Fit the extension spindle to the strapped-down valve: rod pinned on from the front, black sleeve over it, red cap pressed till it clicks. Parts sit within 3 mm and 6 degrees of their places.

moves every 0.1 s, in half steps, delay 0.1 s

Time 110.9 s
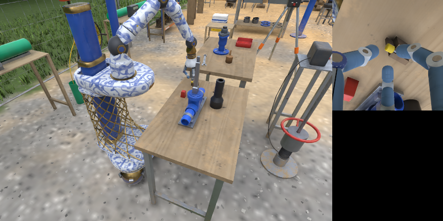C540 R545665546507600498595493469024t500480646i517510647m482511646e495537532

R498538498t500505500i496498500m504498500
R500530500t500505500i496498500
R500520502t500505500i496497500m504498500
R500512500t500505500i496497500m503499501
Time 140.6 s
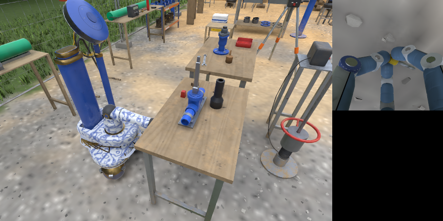C540 R532843485500600500537500593006t500495645i513507646m488506646e474723484

R500498594502538502500
R496496594502538500500
R495492592500536500500
R487488589500536500500
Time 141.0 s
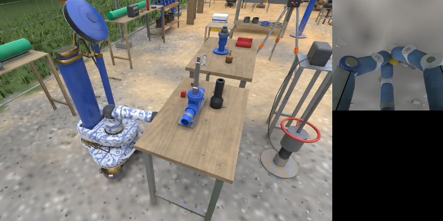C540 R531842508500600500565500576006t500495645i513507646m488506646e478718502

R479482587502538500500
R469474584502538500500m508498496
R459468580500538500500
R450462573500536502500
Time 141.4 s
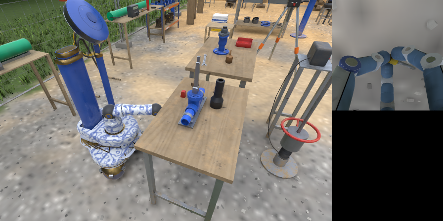C540 R524837527500600500584500554006t500495645i513507646m489506646e479708516

R440456565502534502500
R433450556502532502500
R429448550500530502500
R427448548500528502500
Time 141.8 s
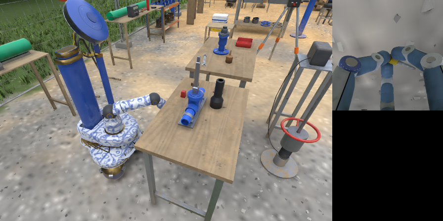C540 R511828539500600501594500534006t500495645i513507646m489506646e476696525

R425446546500526502500
R425446544500526502500
R425446546500528502500
R425446546500528502500
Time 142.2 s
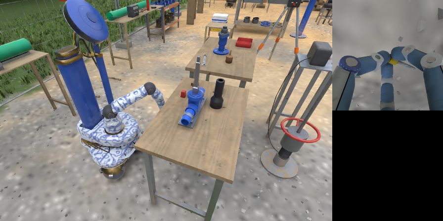C540 R492814550500600500599500510006t500495645i513507646m489506646e465676538

R427444542500526502500
R429440540500524502500
R432434538500520502500
R438426532500516502500t500502499
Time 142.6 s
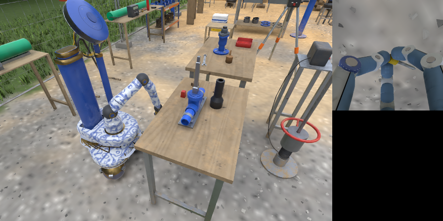C540 R476801558500600500600500491006t500495645i513507646m489506646e452662546

R442420527500514502500
R447416521500510502500
R453414515
R459412512500502500500
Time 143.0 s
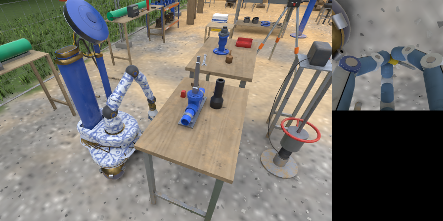C540 R464782563500600500599500484006t500495645i513507646m489506646e434646545

R463416508
R474434504
R482454505500498502500
R492476504
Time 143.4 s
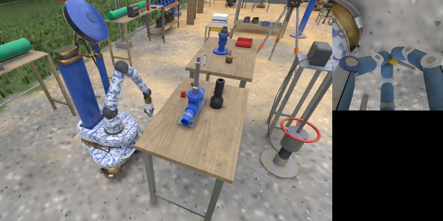C540 R458767564500600501599500483006t500495645i513507646m489506646e421637538

R498494500
hold
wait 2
R500496500
R500490500e498492504
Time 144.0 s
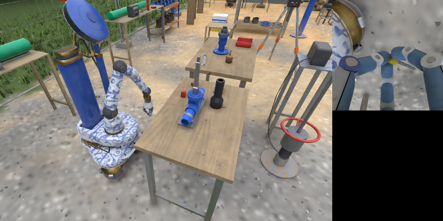C540 R457767564500600501599500484006t500495645i513507646m489506646e421637538

R500484500e500484506
R500478500e502478502
R500472500e502472500
R500466500e502466502
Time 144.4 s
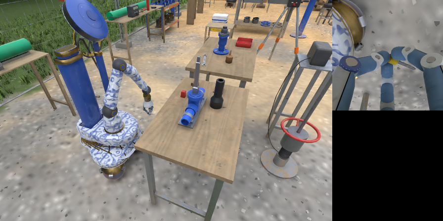C540 R457762564500600501599500484006t500495645i513507646m489506646e420632538

R500460500e500460502
R500454500e498458498
R500450500e496456496
R500448500e494454496
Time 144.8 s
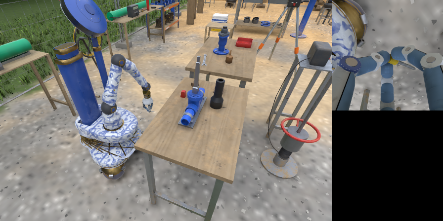C540 R457754564500600501599500484006t500495645i513507646m489506646e420625538

R500452500e498456498
R500458500e502458500
R500458500e500460500
R500460500i491498496e500462502
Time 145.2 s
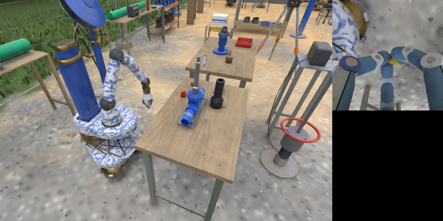C540 R458742564500600501599500484006t500495645i513507646m489506646e419612537

R500460500e502462502
R500458500e502460500
R500458500e500458500
R500460500i492497496e502460502
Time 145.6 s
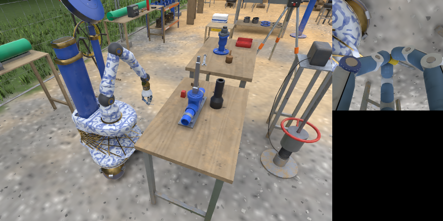C540 R458733564500600501599500484006t500495645i513507646m489506646e419603537

R500458500e500458500
R500458500m509498496e500460500
R500460500e502460502
R500460500e502460500
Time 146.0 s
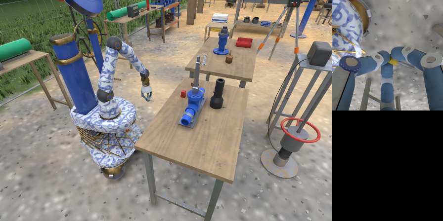C540 R458724564500600501599500484006t500495645i513507646m489506646e419594538

R500458500e500460500
R500460500e500460500
R500458500e500460500
R500458498e500460500
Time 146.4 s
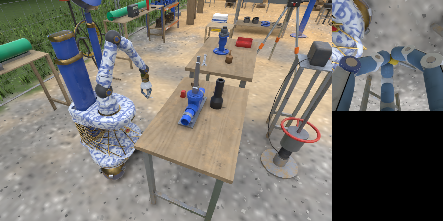C540 R458715564500600501599500484006t500495645i513507646m489506646e419585537

R500460500e500460502
R500458500e500460500
R500460500i491498496e500460500
R500462500e502462502
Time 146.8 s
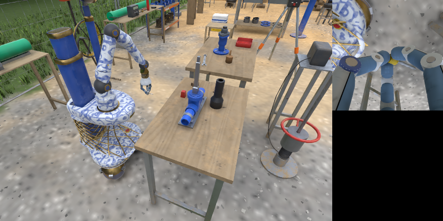C540 R458706564500600501599500484006t500495645i513507646m489506646e419576537

R500460500e500460500
R500460500t500501499e500460500
R500460500e500460500
R500458500e500460500
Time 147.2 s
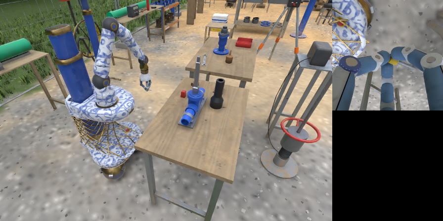C540 R458697564500600501599500484006t500495645i513507646m489506646e419567538

R500458500e500458500
R500460500e502460500
R498460500t500502500e500460500
R498460498e500460500
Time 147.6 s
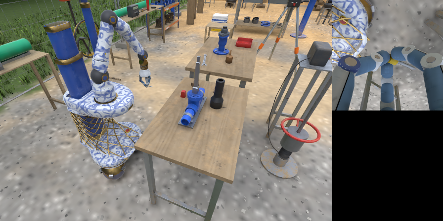C540 R458688564500600501599500484006t500494645i513507646m489506646e419558537

R500458500e500460500
R500460500e500460500
R500460500e500460502
R500458500e500460500
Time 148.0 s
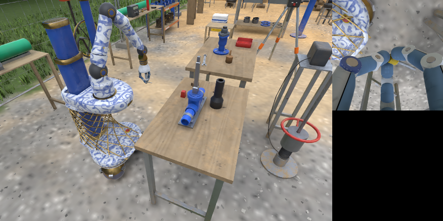C540 R457679564500600501599500484006t500495646i513507646m489506646e419549538

R500460500t500502499e502460500
R500464500e504462504
R500470500e508464506
R500474500e506470504
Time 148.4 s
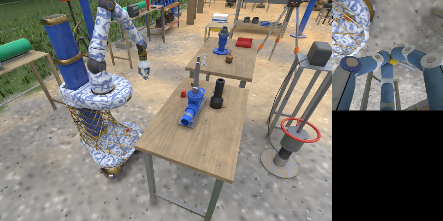C540 R458671564500600501599500484006t500495646i513507646m489506646e420542538

R500480498e502480502
R500486498e500488500
Re498494498
hold
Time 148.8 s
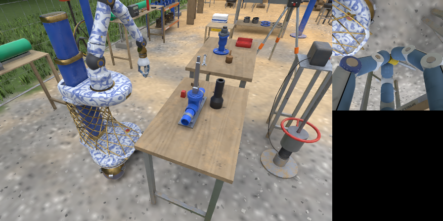C540 R458667564500600501599500484006t500495646i513507646m489506646e421537539

hold
hold
R500496500
R500486500e500488500
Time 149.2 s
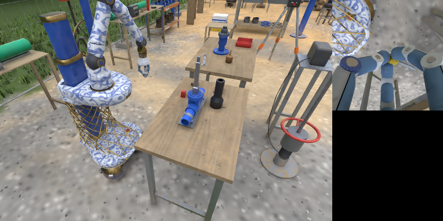C540 R458667564500600501599500484006t500495646i513507646m489506646e420537538

R500472500e502472502
R500458500e500460500
R500450500e494456496
R500450500e494456496
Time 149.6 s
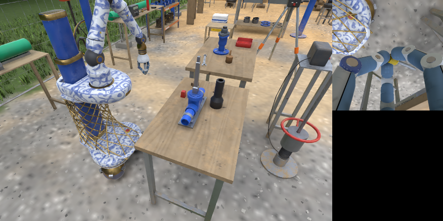C540 R458659564500600501599500484006t500495646i513507646m489506646e420531538

R500454500e498458498
R500458500e500460500
R500460500e502460500
R500460500e502460502
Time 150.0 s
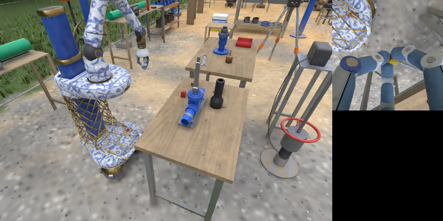C540 R458648564500600501599500484006t500495646i513507646m489506646e419519537

R500462500e502460502
R500470500e506464506
R500482500i492498497e508478506
R500494500
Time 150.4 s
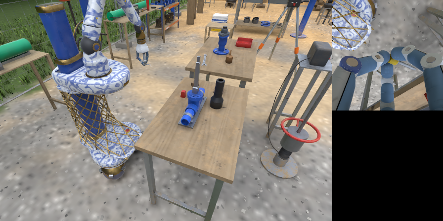C540 R458642564500600501599500484006t500495646i513507646m489506646e421512539

hold
hold
hold
hold
B503501500
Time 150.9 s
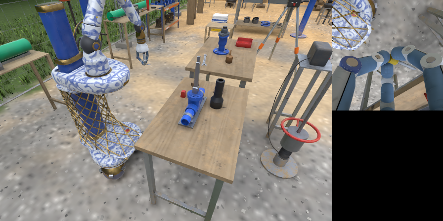C540 R458642564500600501599500484006t500495646i513507646m489506646e421512539

B510502500
Rm508498496 B519503500
B528505500
B535506500
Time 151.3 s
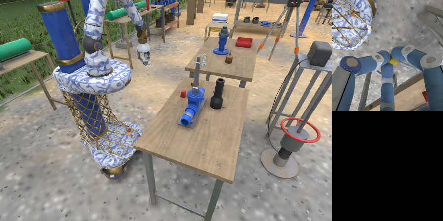C540 R463642563500600501599500484006t500495646i513507646m489506646e428512537

B539507500
Ri491498496 B542507500
B543508500
B541507500
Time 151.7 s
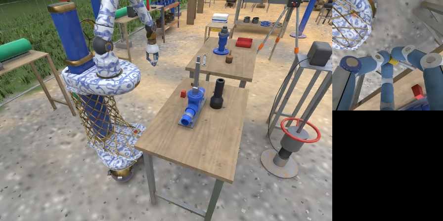C540 R481642558500600501599500484006t500495646i513507646m489506646e446512532

B537507500
B531506500
B523504500
B514502500
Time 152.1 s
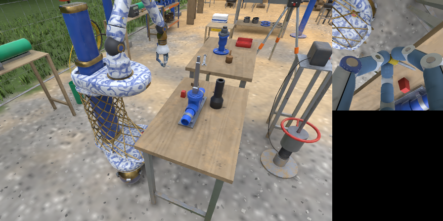C540 R497642554500600501599500484006t500495646i513507646m489506646e460512528

hold
hold
R500498496 B500500500
R508498474500502498500
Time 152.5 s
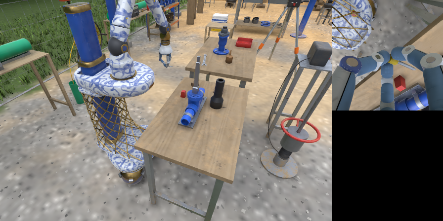C540 R498642554500600501599500484006t500495646i513507646m489506646e461512528

R515496451500504498500
R520494427498506498500
R527494411498506496500
R530492404498506496500
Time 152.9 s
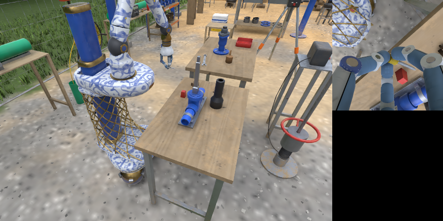C540 R502641541502600500598498480006t500495646i513507646m489506646e462510521

R528492401496508496500
R528494403496508494500
R530494402498506494500
R528494401498506496500
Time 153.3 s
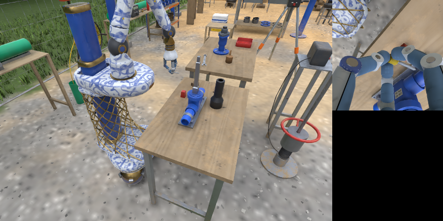C540 R509640520505600500597495475006t500495646i513507646m489506646e463508512

R528498403496506496500
R530500404496508496500i492497496
R530502404496508496500
R528506403496506496500
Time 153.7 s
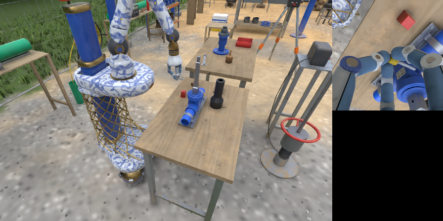C540 R515639499508600498595492470006t500495646i513507646m489506646e468509504

R525508409496506496500
R523510425496506496500
R515508447
R508504474498502498500
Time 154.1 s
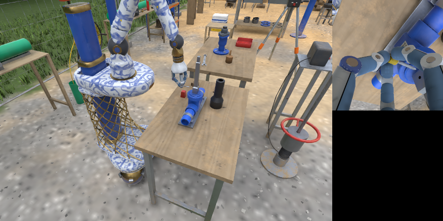C540 R521641481511599496593489466006t500495646i513507646m489506646e473511497

R502502492
R500500500
hold
hold
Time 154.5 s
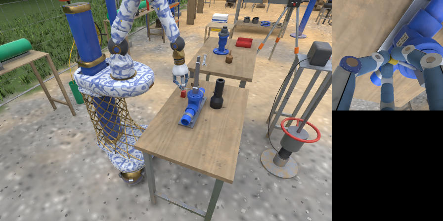C540 R522642478511599496593488466006t500495646i513507646m489506646e473511497

hold
R510500501502506502500
R518498503502508506500
R514498503502506504500
